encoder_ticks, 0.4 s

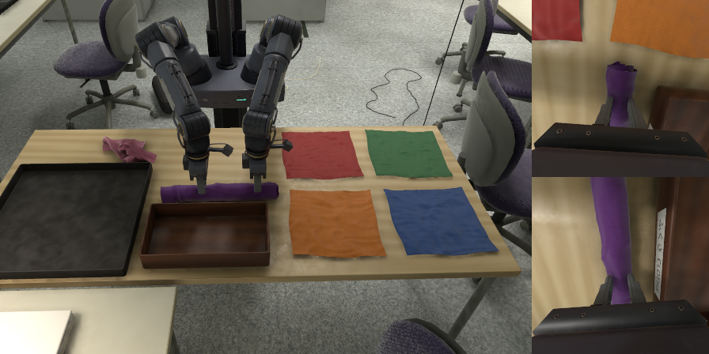R joints -10 72 8 48 -29 68 -64, 639 -59 55, 0 0 -100, 100 0 0, 26. L joints -9 68 -2 53 -20 63 -72, 637 110 55, 0 0 -100, 100 0 0, 26. Torso joints 472. Base. Camera 1567 88 927, -74 4 -67, 4 100 1
1935,2871,2137,2592,1715,2818,1320,26,1943,2821,2023,2652,1823,2769,1227,26,472,0,0,2048

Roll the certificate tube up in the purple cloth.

1935,2926,2141,2468,1720,2877,1282,26,1950,2876,2029,2533,1828,2829,1203,26,471,0,0,2048
